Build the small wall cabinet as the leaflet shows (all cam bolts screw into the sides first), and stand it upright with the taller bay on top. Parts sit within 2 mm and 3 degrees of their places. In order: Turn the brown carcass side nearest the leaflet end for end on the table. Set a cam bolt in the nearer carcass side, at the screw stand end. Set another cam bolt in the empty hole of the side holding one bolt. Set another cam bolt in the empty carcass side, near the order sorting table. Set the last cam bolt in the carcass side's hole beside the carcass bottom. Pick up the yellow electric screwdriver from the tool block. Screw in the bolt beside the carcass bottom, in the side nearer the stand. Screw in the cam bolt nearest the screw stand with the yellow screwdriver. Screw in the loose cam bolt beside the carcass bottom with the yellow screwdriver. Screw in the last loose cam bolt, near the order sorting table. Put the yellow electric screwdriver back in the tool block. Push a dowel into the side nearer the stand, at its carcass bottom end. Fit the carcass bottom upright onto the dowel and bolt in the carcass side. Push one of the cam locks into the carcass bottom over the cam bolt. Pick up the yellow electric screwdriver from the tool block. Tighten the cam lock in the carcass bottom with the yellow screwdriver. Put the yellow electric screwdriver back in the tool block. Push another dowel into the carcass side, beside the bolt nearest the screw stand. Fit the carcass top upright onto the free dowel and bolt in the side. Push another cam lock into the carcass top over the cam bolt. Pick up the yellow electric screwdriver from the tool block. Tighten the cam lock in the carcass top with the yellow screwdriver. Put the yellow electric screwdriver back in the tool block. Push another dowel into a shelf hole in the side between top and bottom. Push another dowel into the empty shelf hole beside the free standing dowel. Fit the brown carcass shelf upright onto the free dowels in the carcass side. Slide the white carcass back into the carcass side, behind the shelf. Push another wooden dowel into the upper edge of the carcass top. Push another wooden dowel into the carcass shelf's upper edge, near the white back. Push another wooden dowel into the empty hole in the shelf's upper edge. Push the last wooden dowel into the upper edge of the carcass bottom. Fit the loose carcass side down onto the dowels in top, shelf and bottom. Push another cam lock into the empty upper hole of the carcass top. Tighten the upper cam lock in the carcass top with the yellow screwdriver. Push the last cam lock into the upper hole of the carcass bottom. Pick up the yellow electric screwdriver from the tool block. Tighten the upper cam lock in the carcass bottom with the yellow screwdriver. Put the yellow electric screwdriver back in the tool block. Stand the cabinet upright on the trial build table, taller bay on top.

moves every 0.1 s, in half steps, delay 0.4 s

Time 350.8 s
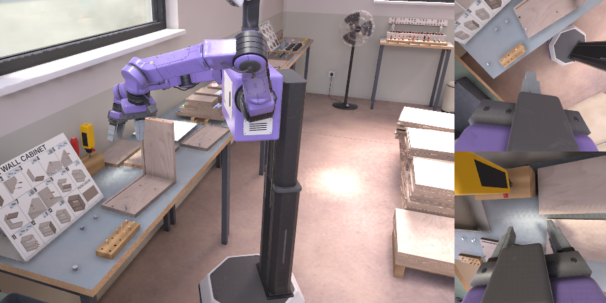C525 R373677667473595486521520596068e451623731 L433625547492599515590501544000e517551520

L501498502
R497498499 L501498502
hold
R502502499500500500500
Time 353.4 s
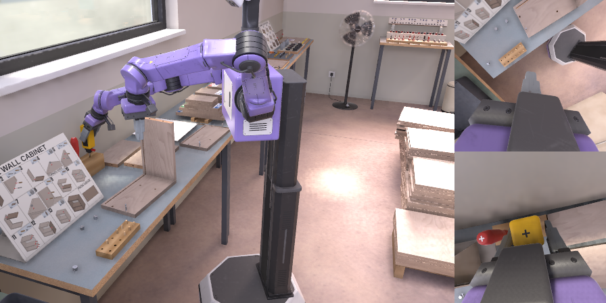C525 R348675661450585518536501593059e439621706 L433625547492599515590500544000e517551520

R502498499500500500460
R500498500500500500490
R500498500500500500490
R500498500500500500490
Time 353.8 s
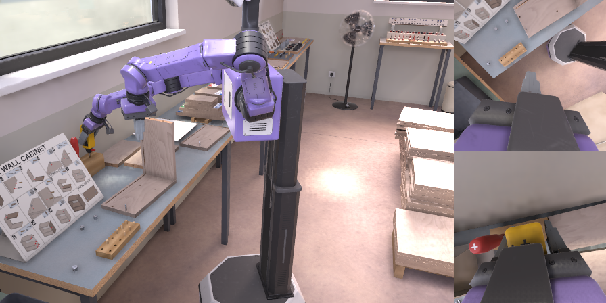C525 R346678662450584519537501593059e439622704 L433625547492599515590500544000e517551520

hold
hold
hold
hold
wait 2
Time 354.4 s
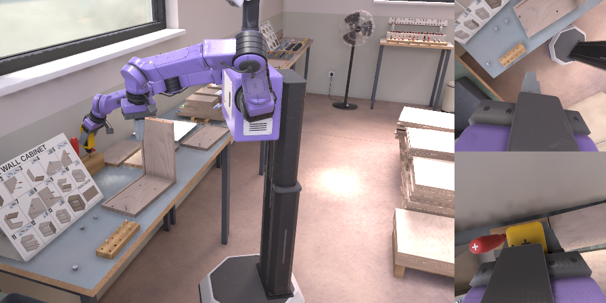C525 R346678662450584519536501593047e439622704 L433625547492599515590500544000e517551520

R502498499
R502496499
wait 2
R502476499
R502454499e497488505
R502436499e499482509
R502434499e498482507
R500432500
R500432500
R500436500
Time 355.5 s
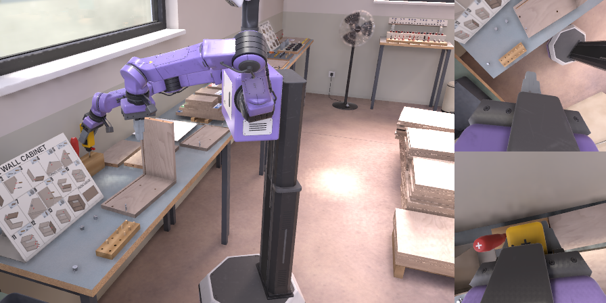C525 R346674662450584519536501593047e439621705 L433625547492599515590500544000e517551520

R502444499
R503464501
R500480500
hold
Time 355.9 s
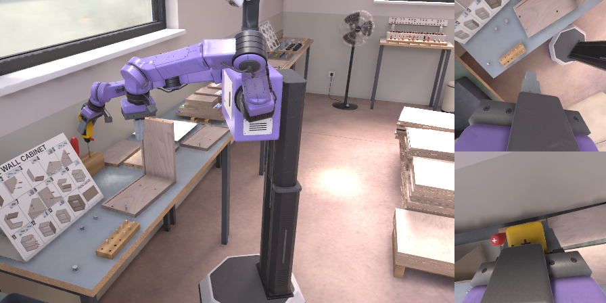C525 R346664662450584519536501593047e438617706 L433625547492599515590500544000e517551520

hold
R502498499
R503496501498498501500 L501504504
R505490503487492504500 L493526519
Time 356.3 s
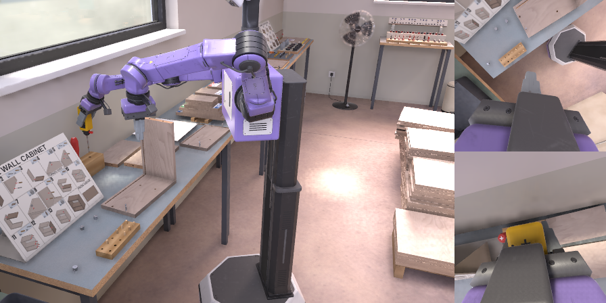C525 R346657662450584519537501593047e438614706 L433625547492599515590500544000e517551520

R513482507471482507500e522516571 L485556540e461506504
R540476519453474504500e547522617 L477588562
R572474536442468495500e570522643 L472610578
R608472550438470484500e589512650 L469622587
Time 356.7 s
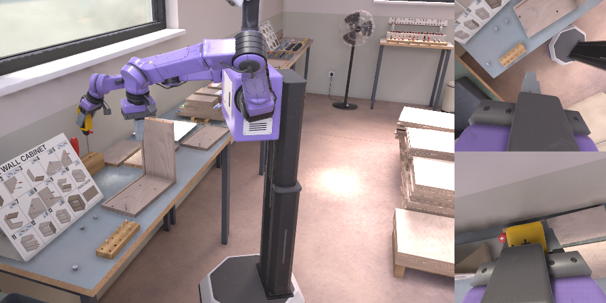C525 R346656662450584518536501593047e438614706 L433625547492599515590500544000e517551520

R633474555440476475500e600504638 L468626590
R646478557446484467500 L469626587
R652482555452490461500 L468626586
R653486552456498455500 L466628586
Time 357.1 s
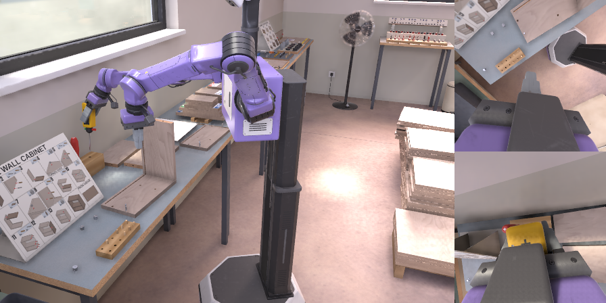C525 R352653664447585492524524594047e444617723 L429638555493599515590500544000e507552522

R657490551459504450500 L467628588
R658492549462510447500 L468628590
R661496544464516444500 L468626590
R660498535464524440500 L469624587
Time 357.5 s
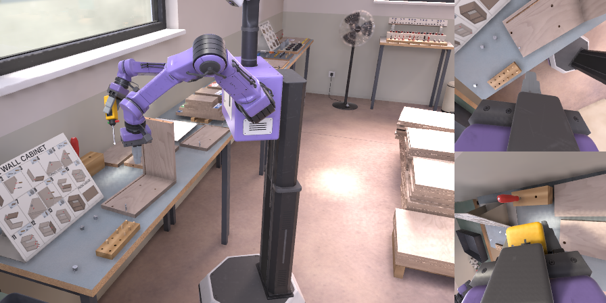C525 R375650674464584458520551584047e462616746 L423660570493599514590500543000e487556531

R659502525466532437500 L470620583503500503500
R649508514469538436500e615430518 L472604572
R639516502472544438500 L478584557
R623530493473550441500 L484562536
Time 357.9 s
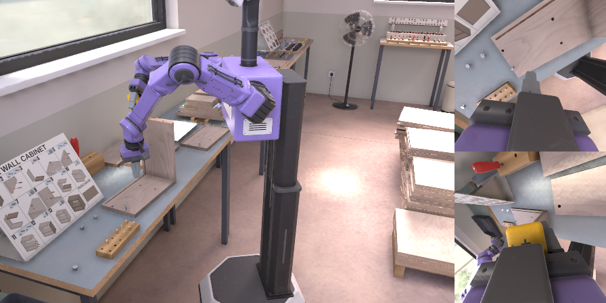C525 R402649683486579440540560570047e482608758 L417682586493599515590500544000e469567545

R610542484476556445500 L491550519
R595556476479562448500 L495540506
R583572470481564452500 L498534501
R569594468484566457500 L499530498
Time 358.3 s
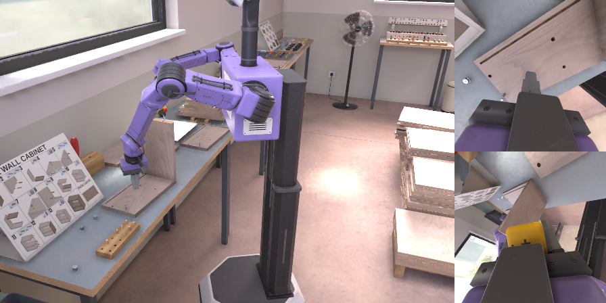C525 R428650687499569428573550546047e503596763 L412701599493599516590500543000e459582557

R557614467485566461500 L500526500
R542630474488562468500 L502524499
R529640478492554475500
R516634484496540482500
